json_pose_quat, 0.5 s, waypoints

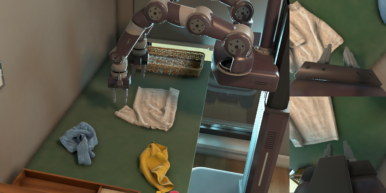R 512 -91 867, 1 0 -100, 99 11 1, 36. L 537 149 862, -1 0 -100, 99 14 -1, 40. Base. Camera 117 1473 1744, 19 -83 -53, -97 -24 2
{"right": {"position": [0.512, -0.091, 0.867], "rotation": [0.002, 0.665, 0.747, 0.003], "gripper": 0.036}, "left": {"position": [0.537, 0.149, 0.862], "rotation": [0.004, -0.655, -0.755, 0.000], "gripper": 0.040}, "base": [0.000, 0.000, 0.000]}

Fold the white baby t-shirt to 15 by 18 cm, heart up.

{"right": {"position": [0.514, -0.091, 0.867], "rotation": [0.006, 0.665, 0.747, 0.007]}, "left": {"position": [0.543, 0.147, 0.861], "rotation": [0.000, -0.656, -0.755, -0.002]}}
